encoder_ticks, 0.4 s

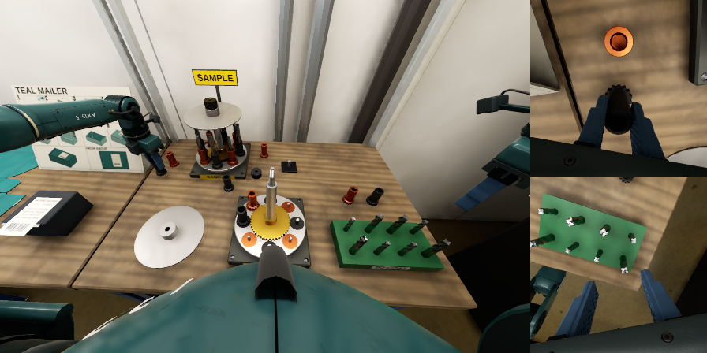R joints 139 85 -118 124 -76 105 9, 321 -368 233, 0 0 -100, 51 -86 0, 50. L joints 97 47 -116 61 -75 73 -12, 561 407 63, 0 -1 -100, -38 -92 1, 25. Torso joints 409. Base. Camera 110 4 488, 69 3 -72, 4 -100 0
3625,3019,703,3457,1189,3240,2150,50,3149,2586,723,2747,1198,2882,1916,25,409,0,0,2048

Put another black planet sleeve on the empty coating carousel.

3627,3018,705,3456,1191,3242,2150,50,3270,2580,706,2862,1214,2953,2024,0,408,0,0,2048
